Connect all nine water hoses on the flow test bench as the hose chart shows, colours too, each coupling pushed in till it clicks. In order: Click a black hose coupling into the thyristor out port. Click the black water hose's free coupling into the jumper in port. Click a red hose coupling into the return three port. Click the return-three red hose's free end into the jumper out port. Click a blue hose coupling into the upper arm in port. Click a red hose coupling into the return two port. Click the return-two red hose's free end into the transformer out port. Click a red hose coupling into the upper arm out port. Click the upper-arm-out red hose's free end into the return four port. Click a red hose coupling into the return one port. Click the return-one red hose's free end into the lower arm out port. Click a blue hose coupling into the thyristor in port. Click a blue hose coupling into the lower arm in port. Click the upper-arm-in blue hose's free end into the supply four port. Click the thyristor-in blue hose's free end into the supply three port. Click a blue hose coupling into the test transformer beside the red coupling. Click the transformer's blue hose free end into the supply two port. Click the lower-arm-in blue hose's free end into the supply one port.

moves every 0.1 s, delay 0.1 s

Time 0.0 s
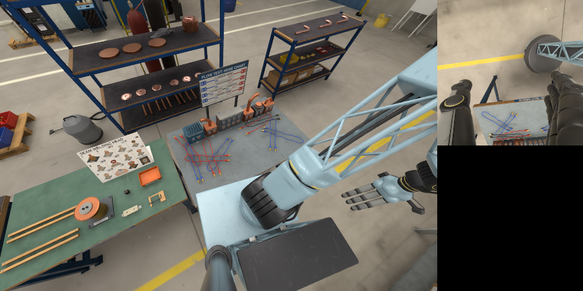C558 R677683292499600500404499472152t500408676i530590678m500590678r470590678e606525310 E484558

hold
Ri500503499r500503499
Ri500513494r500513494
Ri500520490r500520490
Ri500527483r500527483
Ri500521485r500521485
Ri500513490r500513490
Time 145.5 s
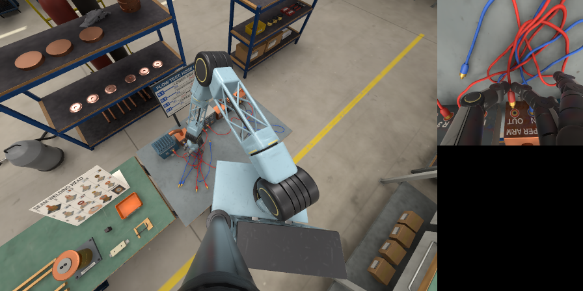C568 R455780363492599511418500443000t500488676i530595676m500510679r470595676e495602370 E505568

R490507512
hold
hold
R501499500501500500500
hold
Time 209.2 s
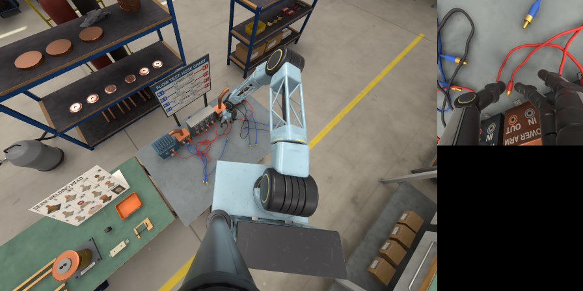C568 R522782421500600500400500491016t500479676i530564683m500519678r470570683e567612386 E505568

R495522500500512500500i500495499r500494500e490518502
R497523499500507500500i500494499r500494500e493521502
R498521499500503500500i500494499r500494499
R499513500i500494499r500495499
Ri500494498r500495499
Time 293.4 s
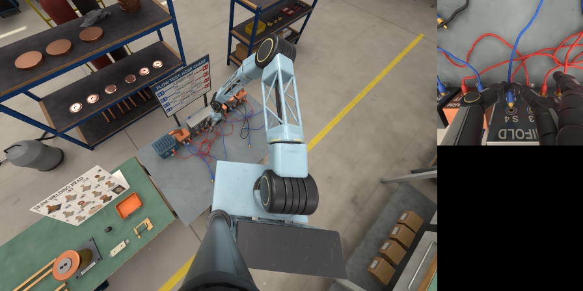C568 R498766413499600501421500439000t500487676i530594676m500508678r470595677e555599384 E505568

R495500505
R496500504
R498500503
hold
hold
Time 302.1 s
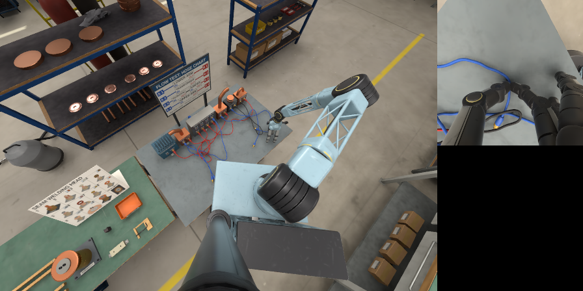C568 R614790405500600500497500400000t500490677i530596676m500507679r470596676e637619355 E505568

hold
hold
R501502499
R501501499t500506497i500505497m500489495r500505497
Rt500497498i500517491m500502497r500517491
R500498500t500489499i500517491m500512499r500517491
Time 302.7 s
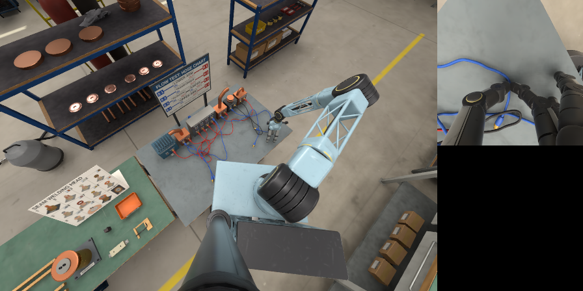C568 R614790404500600500497500400000t500489676i530598675m500507679r470598675e637618355 E505568

R500489500t500487500i500519487m500514500r500519487
R499476501i500513490r500513490
R495460501500503500500t500495500i500511491m500505500r500511491
R486450502500505500500i500507494e495455497
R467455505499506500500e484460506
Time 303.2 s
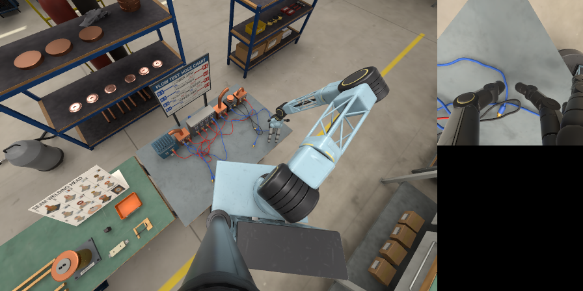C568 R612776405500600501494501400020t500477676i530623658m500521678r470623658e636605354 E505568

R449468508499507500500e472473517
R439487511499507500500r500501499e463488526
R443502511499505500500e462502528
R460515507500503500500e472512522
R480519504e484516514
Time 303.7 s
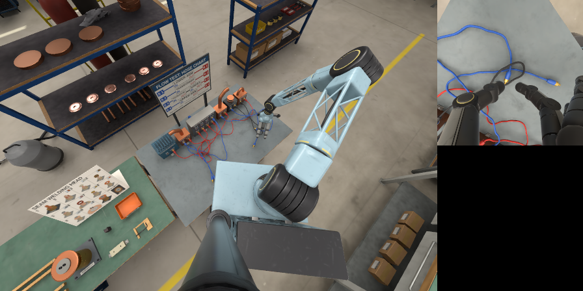C568 R588769409501600500484500401021t500477676i530625657m500521678r470625657e623598363 E505568

R493514500
hold
hold
R501500500
hold
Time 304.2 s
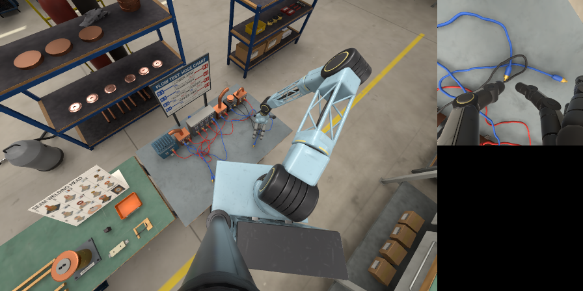C568 R585773409501600500484500401021t500477676i530625657m500521678r470625657e618602367 E505568

hold
hold
R501500501
R501500501
hold
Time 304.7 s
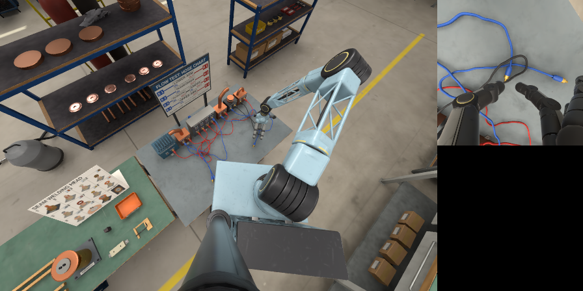C568 R585774410501600500484500401021t500477676i530625657m500521678r470625657e618602367 E505568

hold
R510504497500499500500t500501500m500499500
R521510495499498500500
R530515493499497500500t500503499i500497503m500494498r500497502
R532517492500497501500t500501500i500500501m500499500r500499500
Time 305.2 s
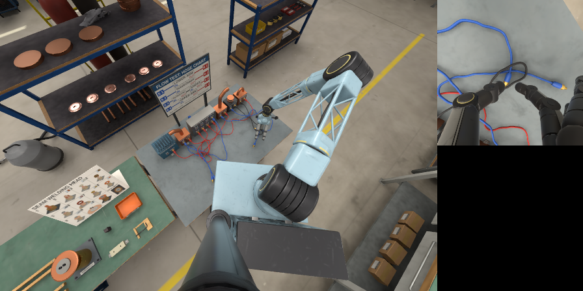C568 R590776408501600500486500401019t500477676i530625657m500520678r470625657e621604365 E505568

R531520492r500501499
R528522494500499500500t500503499i500499500m500497499r500500501
R518525496500499500500t500500501i500500499m500500501r500501499
R509523498t500500501m500499500e504520499
R497515499501503500500t500503499i500503498m500496499r500498501e496512504
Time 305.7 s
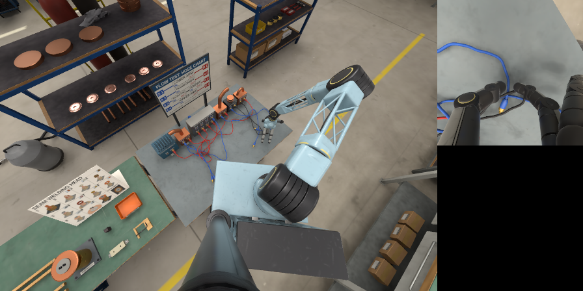C568 R603787405499600499489499401015t500479676i530620661m500517678r470623658e629613361 E505568

R490505501501506499500t500501500i500505495m500499500r500501499e491503507
R487502502500507499500t500503499i500504497m500496499r500500501e488500509
R488503502500507500500t500500501i500503497m500502501r500502499
R493503501
Rm500503501
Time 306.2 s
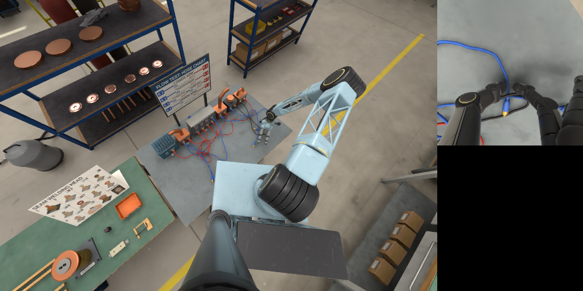C568 R599791406500600500479500402011t500482675i530624657m500516677r470625657e626617364 E505568

Rt500498501
Rm500502501
Rt500497501
hold
hold
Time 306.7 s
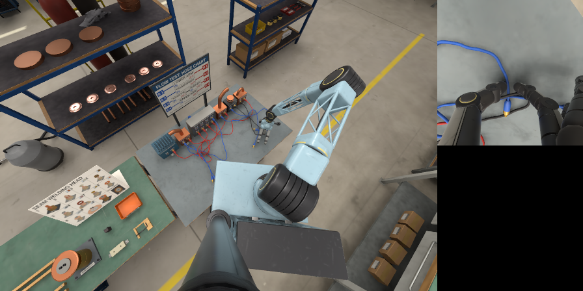C568 R599791406500600500479500402012t500482675i530625657m500517678r470624658e625617364 E505568

Rt500497501m500502501
Rt500496501
hold
hold
hold
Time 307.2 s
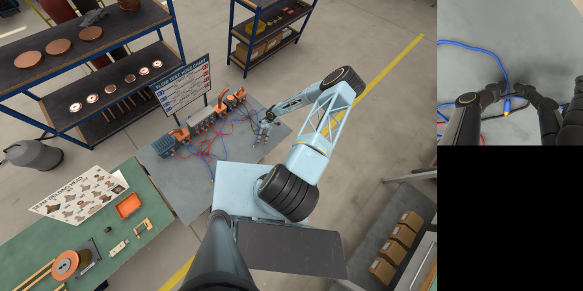C568 R599791406500600500479500402013t500481675i530625657m500517678r470624658e626617364 E505568

Rt500497502
Rm500503501
hold
Rt500501500m500497500
R499501500t500505500m500495500
Rm500494500
R499502499t500505500m500494500
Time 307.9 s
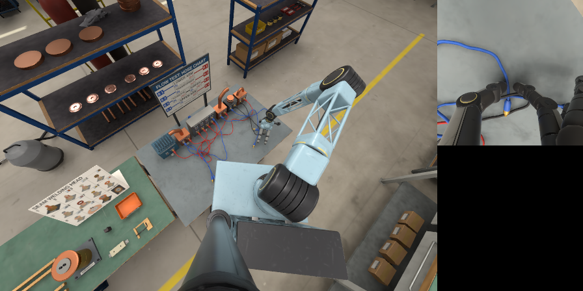C568 R599790406500600500479500402009t500483676i530625657m500515678r470624658e625617364 E505568

Rt500505500m500494500
R500503499t500505500m500494500
Rt500505500m500494500
Rt500506499m500493499
Rt500507499m500492499
